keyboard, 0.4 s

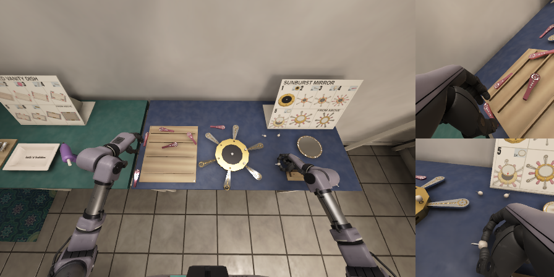R 399 774 187, -51 86 -4, 15 13 98, 2, tips 15 34 108, 22 56 109, 5 45 63, -12 43 56, -28 40 51. L -351 652 252, 3 99 14, -26 14 -96, 34, tips 15 -22 125, 23 -72 125, 5 -71 125, -11 -40 66, -27 -38 59. Base. Head 0 66. Camera 786, 0 91 41, 100 0 0

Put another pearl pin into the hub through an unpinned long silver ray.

R> a10 r39 s1 i1 q3 l3 x2 thumb 0 3 -2 index -1 -3 -2
